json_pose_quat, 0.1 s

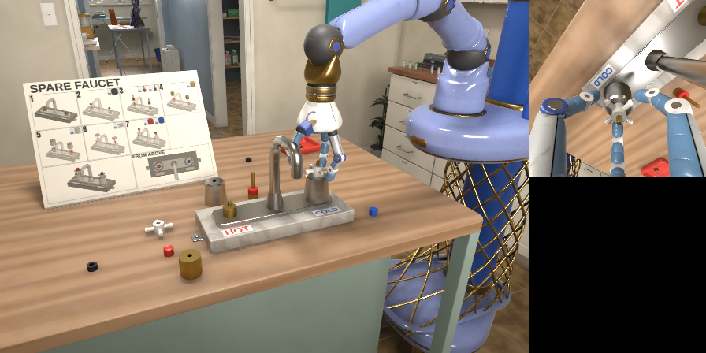R 650 199 954, 1 0 -100, 26 -97 0, 57, tips 0 -37 147, 31 18 147, -32 18 147. Base. Camera 1046 881 1290, -34 -84 -41, -93 38 -1
{"arm": {"position": [0.650, 0.199, 0.954], "rotation": [0.002, -0.992, -0.129, -0.003], "gripper": 0.057, "thumb": [0.000, -0.037, 0.147], "index": [0.031, 0.018, 0.147], "middle": [-0.032, 0.018, 0.147]}, "base": [0.000, 0.000, 0.000]}

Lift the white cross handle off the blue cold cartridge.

{"arm": {"position": [0.651, 0.199, 0.953], "gripper": 0.056, "thumb": [0.000, -0.035, 0.147], "index": [0.030, 0.017, 0.147], "middle": [-0.030, 0.018, 0.147]}}
